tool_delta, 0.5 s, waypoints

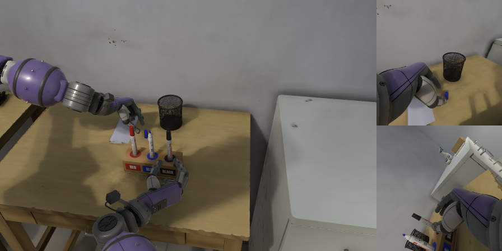R -54 589 563, 1 0 100, 100 5 -1, 25, tips 15 26 124, 23 66 125, 7 67 125, -10 40 66. L -158 633 775, 50 86 -12, -24 0 -97, 13, tips 15 -27 125, 15 -66 125, 6 -43 74, -10 -40 66. Base. Camera 1428, 0 63 77, 100 0 0

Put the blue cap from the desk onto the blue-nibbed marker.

R500500500501500500501t501499500i499500500m500500500r500500500 L503500528500500500490t500491500i500505500m500500499r500501499 B500500500
